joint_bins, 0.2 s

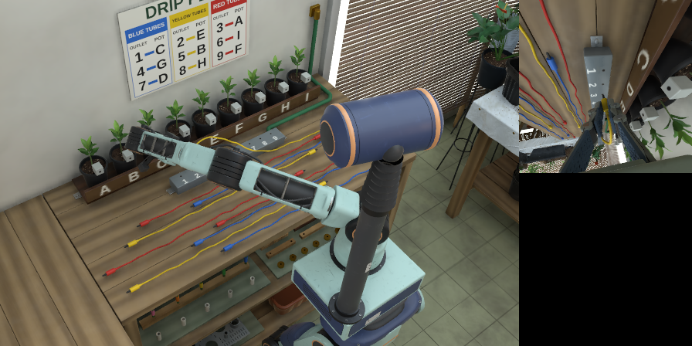R joints -48 70 -41 56 -2 70 104, 647 155 113, 17 -63 -75, 97 26 1, 12. Torso joints 367. Base. Camera -536 780 1486, 54 -41 -73, -58 -82 4

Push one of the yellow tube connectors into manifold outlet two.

127 138 126 122 123 130 131 0 128 128 128 128
